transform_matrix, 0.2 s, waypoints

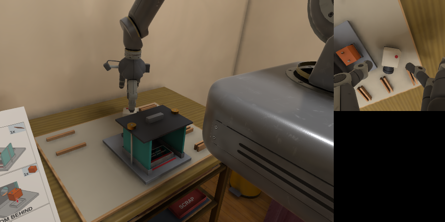R 721 -56 113, 4 3 -100, 91 -42 3, 82, tips 0 -54 175, 30 122 159, 0 52 178, -30 123 159. Base. Camera -20 363 504, 69 -57 -45, -61 -79 7
matrix: 0.421 0.906 0.041 0.721 0.906 -0.422 0.027 -0.056 0.041 0.026 -0.999 0.113; gripper: 0.082; thumb: 0.000 -0.054 0.175; index: 0.030 0.122 0.159; middle: 0.000 0.052 0.178; ring: -0.030 0.123 0.159
base: 0.000 0.000 0.000

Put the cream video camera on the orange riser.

matrix: 0.510 0.860 0.028 0.727 0.860 -0.510 -0.016 -0.058 0.001 0.032 -0.999 0.108; index: 0.030 0.125 0.156; ring: -0.030 0.125 0.157
base: 0.000 0.000 0.001
